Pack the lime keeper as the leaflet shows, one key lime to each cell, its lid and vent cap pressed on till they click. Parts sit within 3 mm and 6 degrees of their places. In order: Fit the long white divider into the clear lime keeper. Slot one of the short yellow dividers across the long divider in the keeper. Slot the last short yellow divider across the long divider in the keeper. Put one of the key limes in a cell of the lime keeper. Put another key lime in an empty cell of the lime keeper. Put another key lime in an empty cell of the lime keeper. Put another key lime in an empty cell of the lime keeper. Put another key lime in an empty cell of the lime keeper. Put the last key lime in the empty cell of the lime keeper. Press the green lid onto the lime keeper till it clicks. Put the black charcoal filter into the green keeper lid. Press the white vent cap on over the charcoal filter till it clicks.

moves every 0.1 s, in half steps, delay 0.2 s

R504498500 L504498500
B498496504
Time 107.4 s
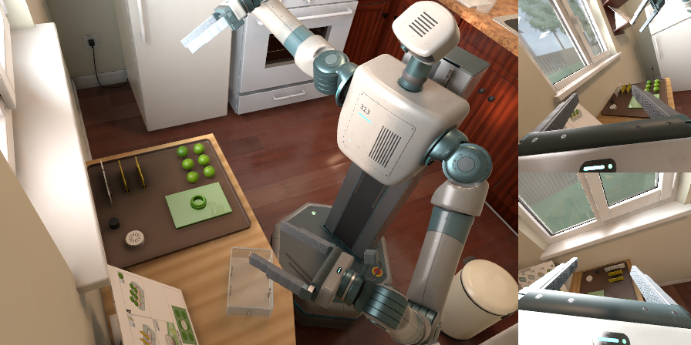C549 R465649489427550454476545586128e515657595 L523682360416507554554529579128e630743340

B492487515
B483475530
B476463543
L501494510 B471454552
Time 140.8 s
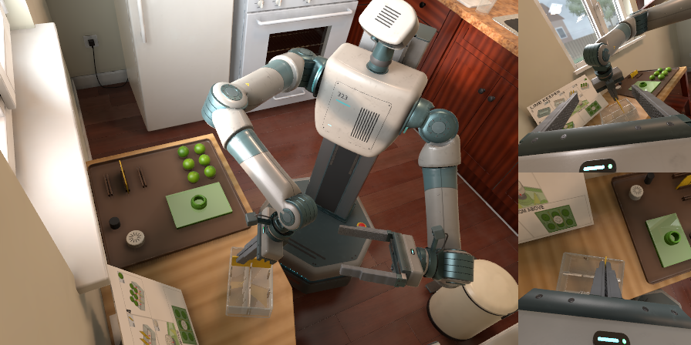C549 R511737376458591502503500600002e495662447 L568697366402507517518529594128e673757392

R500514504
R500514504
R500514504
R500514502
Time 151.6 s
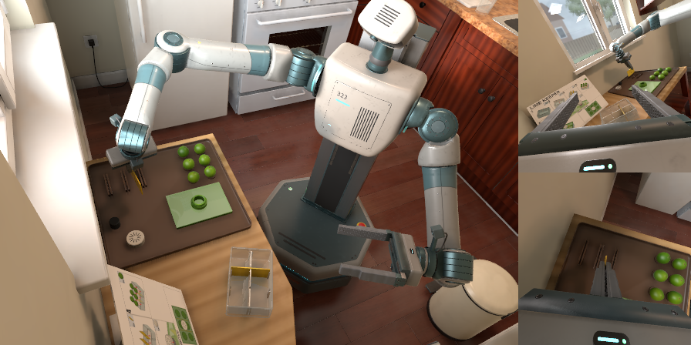C549 R425736449476590537584500554002e452665508 L568697366402507517519529594128e673757393

R609482395500466498500
R609484395500466498500
R609486393500466498500
R609490395498466500500
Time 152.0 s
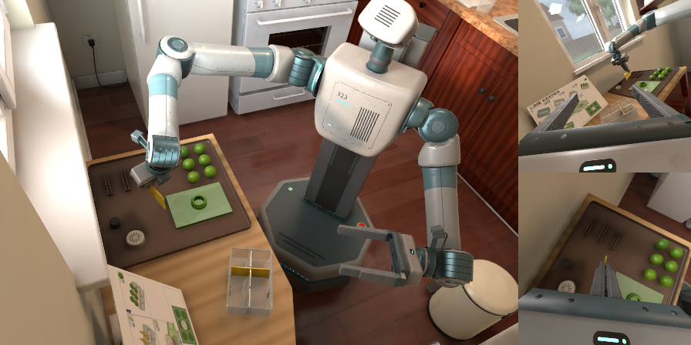C549 R442733432470590532572500569002e457662495 L568697366402507517519529594128e673757393

R609492395498466500500
R609494395498464500500
R609494395498464500500e569494401
R609496393498464500500e574492404
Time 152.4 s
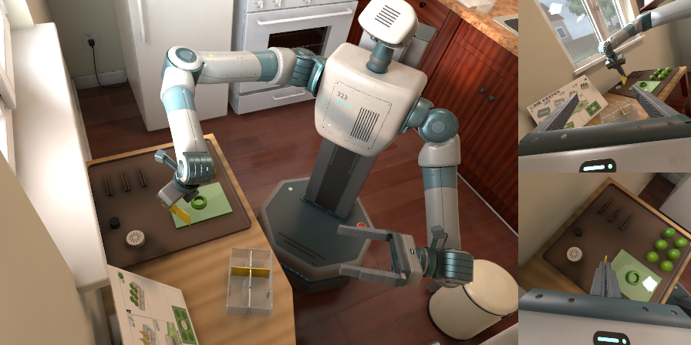C549 R459731414464590526558500581002e464661480 L568697366402507517518529594128e673757393

R609498393500466500500e580498404
R609500393500466500500
R609502393498464500500
R607504395498464500500
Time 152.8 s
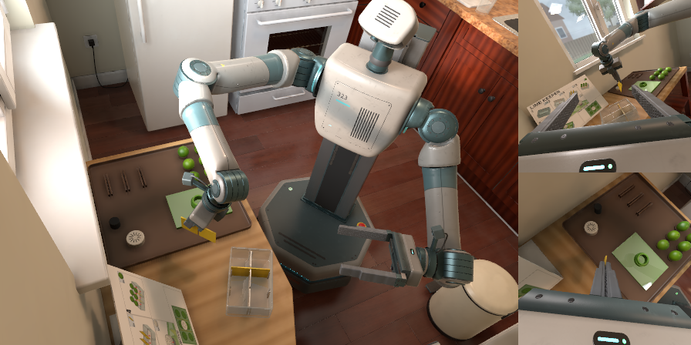C549 R476731397460590518541500591002e475659465 L568697366402507517518529594128e673757392

R607508395498464500500
R607512397498464498500
R601514402498468500500
R590512413498472500500
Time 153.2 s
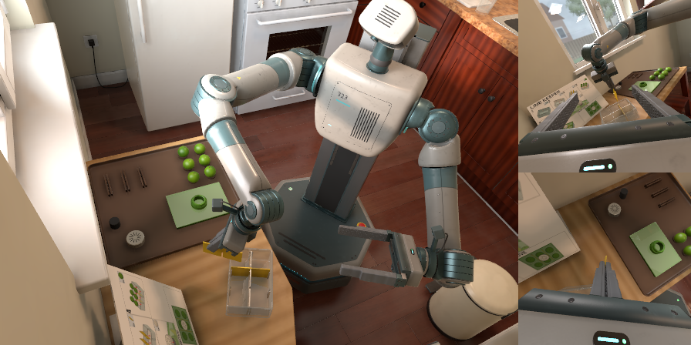C549 R493732380457590511523499597002e489661451 L568697366402507517518529594128e673757393

R570510436498478500500
R548508456498484500500
R524502476498490500500
R511500489
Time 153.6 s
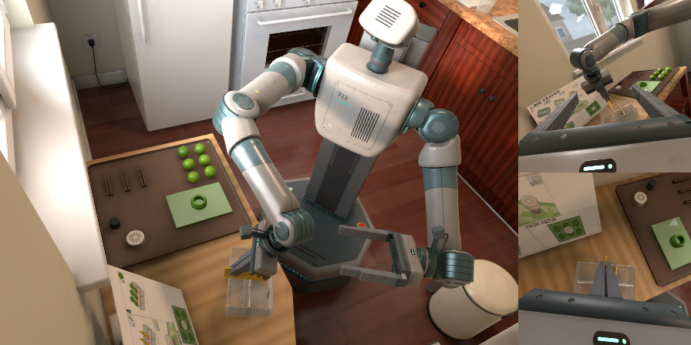C549 R509734365457590504507499600002e503664441 L568697366402507517518529594128e673757393

hold
hold
hold
hold
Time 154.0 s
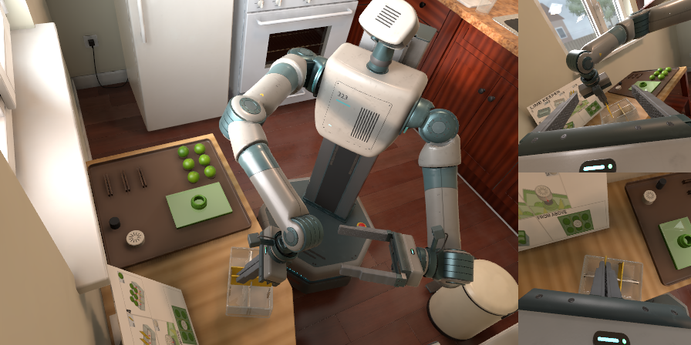C549 R512735361456590501503500600002e507665439 L568697366402507517518529594128e673757392

R500498504
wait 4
R498498506
hold
hold
R498498504
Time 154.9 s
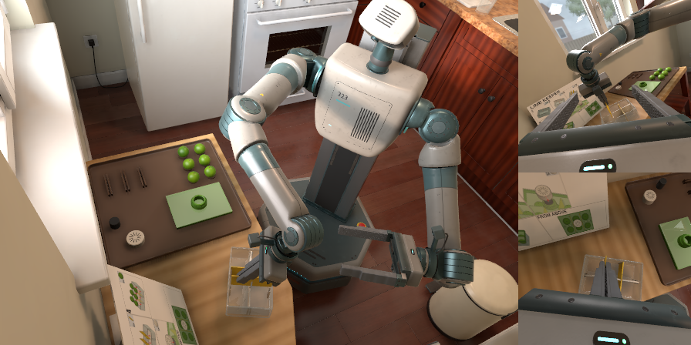C549 R512735362456590501502500600002e507665439 L568697366402507517518529594128e673757393

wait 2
R498500502
R498504502
R498508502
R500512504
R500512504
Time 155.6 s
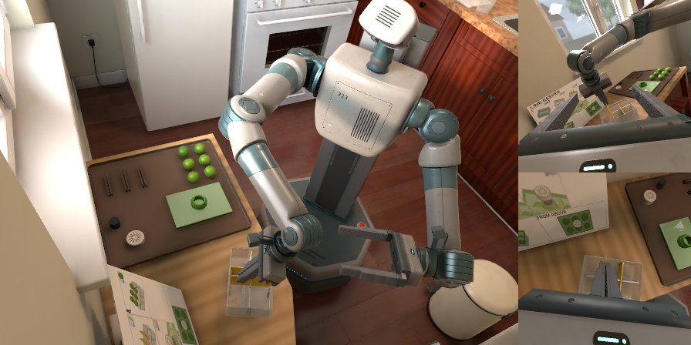C549 R511735362457590501503500600002e506665439 L568697366402507517518529594128e673757393

R500514504
R500514504
R500516504
R500514502
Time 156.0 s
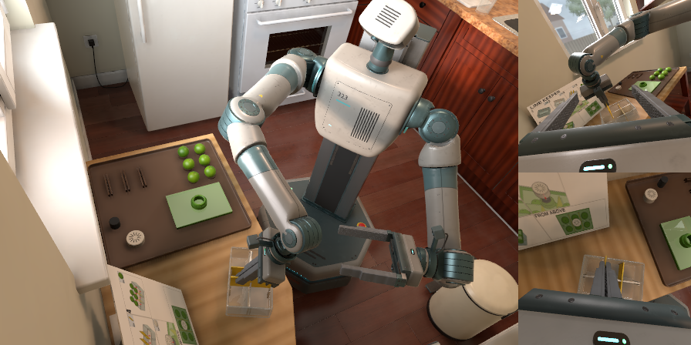C549 R511737362456590501502500600002e506666439 L568697366402507517518529594128e673757393

R500512502
R500512502
R500512504
R500514504
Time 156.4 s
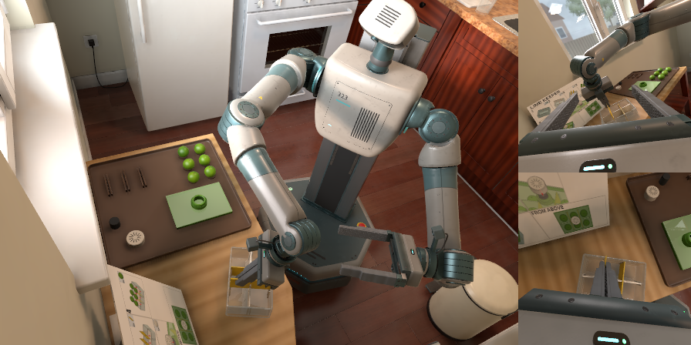C549 R511740362457590501503500600002e506667439 L568697366402507517518529594128e673757393

R498514502
R500514502
R500514502
R500514504
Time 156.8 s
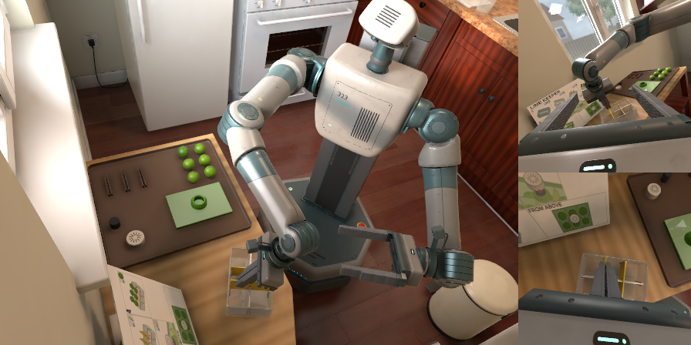C549 R511742362456590501503500600002e506669438 L568697366402507517518529594128e673757393

R500514504
R500514504
R500514502
R500512502
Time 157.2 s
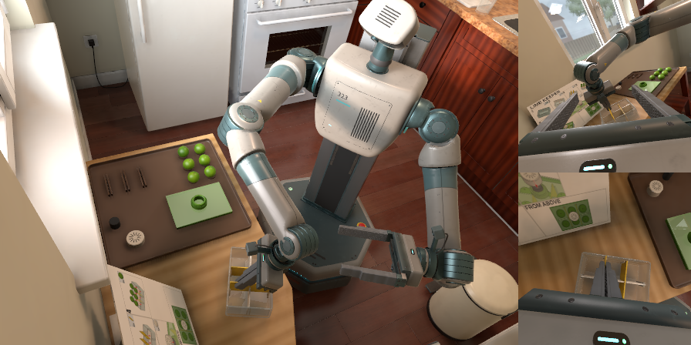C549 R511745362456590501503500600002e506670438 L568697366402507517518529594128e673757393

R500512502
R500512504
R500514504
R500514504
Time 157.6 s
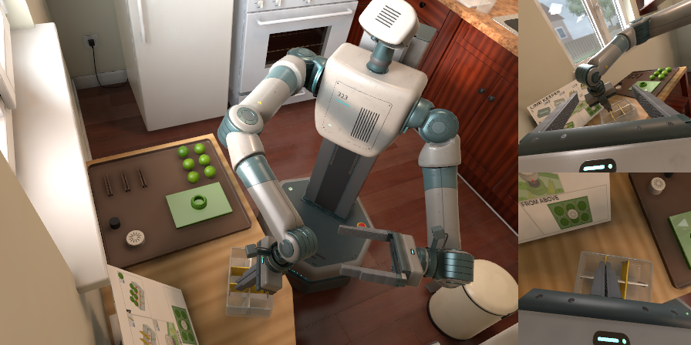C549 R511747362456590501503500600002e506672438 L568697366402507517518529594128e673757393

R500514502
R500514502
R500514502
R500512504
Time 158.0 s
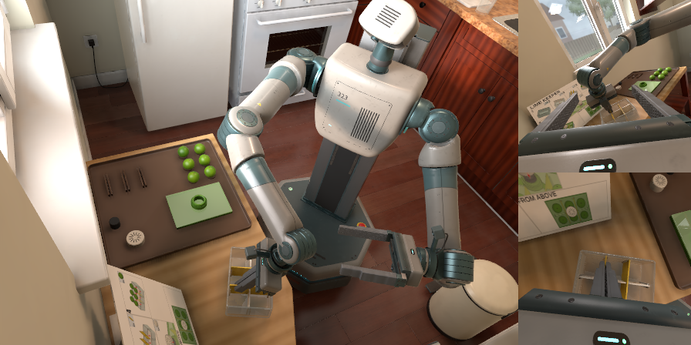C549 R511750362456590501503500600002e506673438 L568697366402507517518529594128e673757393

hold
hold
hold
R500498502500500500500
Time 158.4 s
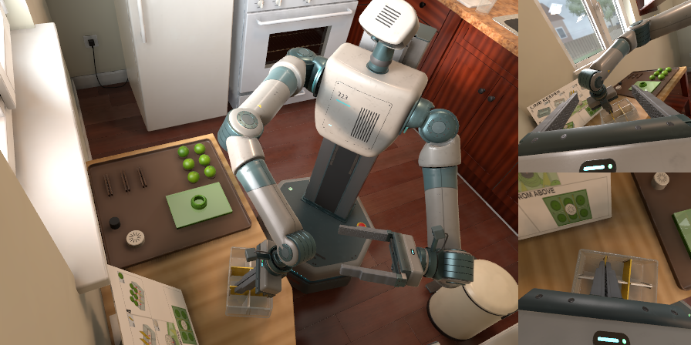C549 R511752362456590501503500600002e506674438 L568697366402507517518529594128e673757393

hold
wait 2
R500498502500500500515
hold
hold
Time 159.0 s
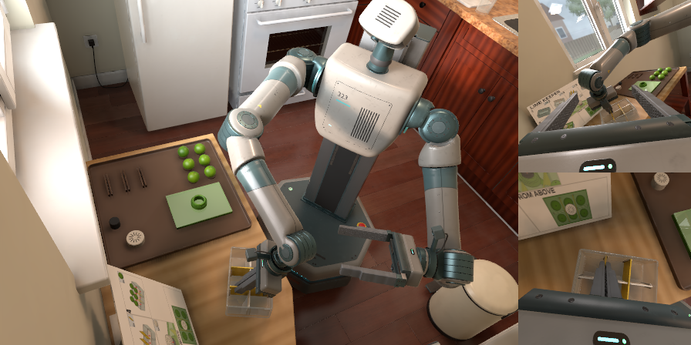C549 R511752362456590501502500600007e506674438 L568697366402507517518529594128e673757393

R498494504
R498488504500500498500
R498470504
R499452506
